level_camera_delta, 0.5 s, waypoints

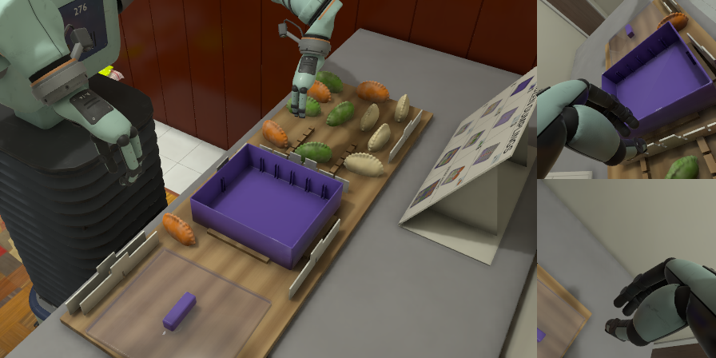R -183 464 511, 0 100 0, 85 0 -53, 14, tips 13 26 104, 18 53 106, 3 53 105. L 74 675 938, -1 100 0, 23 0 97, 12, tips 13 -27 104, 18 -52 105, 4 -52 105. Base. Camera 842, 1 68 73, 100 -1 0

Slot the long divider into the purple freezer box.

R500500500500500500499t500500500i500500500m500499500 L492563477500538499502t500502500i500499500m500499500 B500500500
